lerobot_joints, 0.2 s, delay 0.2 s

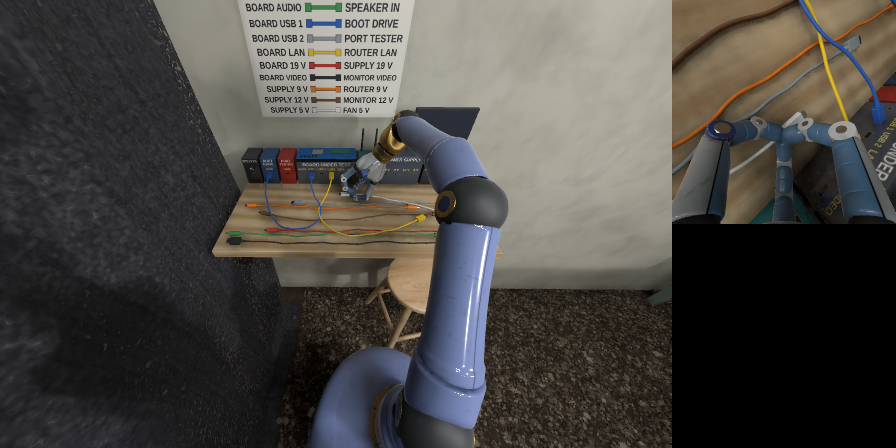R joints 17 37 27 61 17 83 -30, 604 107 11, -2 54 -84, 85 46 27, 1, tips 0 -10 132, 5 3 129, -8 5 132. Torso joints 261. Base. Head 0 44. Camera 23 151 440, 72 0 -69, 0 -100 0
{"j1.pos": 17.4, "j2.pos": 37.5, "j3.pos": 27.0, "j4.pos": 61.3, "j5.pos": 16.6, "j6.pos": 83.3, "j7.pos": -29.8, "grip.pos": 1, "thumb_x.pos": 0.0, "thumb_y.pos": -9.6, "thumb_z.pos": 131.9, "index_x.pos": 4.9, "index_y.pos": 2.8, "index_z.pos": 129.1, "middle_x.pos": -8.3, "middle_y.pos": 5.2, "middle_z.pos": 131.8, "t1.pos": 261.3, "forward.pos": 0.0, "left.pos": 0.0, "turn_left.pos": 0.0, "pan.pos": -0.1, "tilt.pos": 43.9}

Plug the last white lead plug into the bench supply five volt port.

{"j1.pos": 16.8, "j2.pos": 37.7, "j3.pos": 27.0, "j4.pos": 57.4, "j5.pos": 16.6, "j6.pos": 86.7, "j7.pos": -28.3, "grip.pos": 0, "thumb_x.pos": 0.0, "thumb_y.pos": -1.5, "thumb_z.pos": 127.1, "index_x.pos": -2.1, "index_y.pos": -1.1, "index_z.pos": 125.6, "middle_x.pos": 0.7, "middle_y.pos": -0.8, "middle_z.pos": 124.8, "t1.pos": 261.4, "forward.pos": 0.1, "left.pos": 0.0, "turn_left.pos": 0.0, "pan.pos": -0.1, "tilt.pos": 43.9}
